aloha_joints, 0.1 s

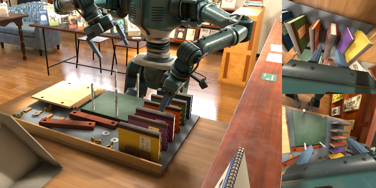R joints 90 18 -80 81 112 -82 39, 461 41 290, -21 45 -87, -35 79 50, 110. L joints 80 54 -87 74 105 -76 111, 535 312 150, 2 -34 -94, 100 7 -1, 44. Torso joints 488. Base. Camera 1364 686 603, -79 -45 -42, -50 87 2
[1.403, 0.942, -1.525, 1.298, 1.826, -1.328, 1.937, 0.40, 1.574, 0.312, -1.391, 1.408, 1.953, -1.426, 0.679, 1.00, 0.488, 0.000, 0.000, 0.000]

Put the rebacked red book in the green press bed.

[1.393, 0.939, -1.526, 1.294, 1.824, -1.319, 1.932, 0.40, 1.574, 0.312, -1.391, 1.408, 1.953, -1.426, 0.679, 1.00, 0.488, 0.000, 0.000, 0.000]
